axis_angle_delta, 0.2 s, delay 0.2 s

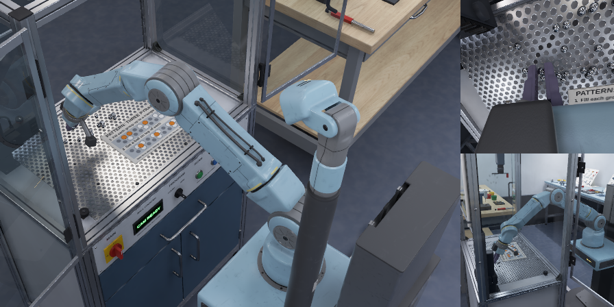R 781 60 845, 45 -2 -89, -4 -100 0, 11. Base. Camera -320 782 2100, 41 -54 -73, -78 -63 3

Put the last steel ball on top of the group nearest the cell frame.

position: -2.7 -3.2 -0.1; rotation: -0.06 0.37 0.93 2.5; gripper: 0.8
base: 0.0 0.0 0.0
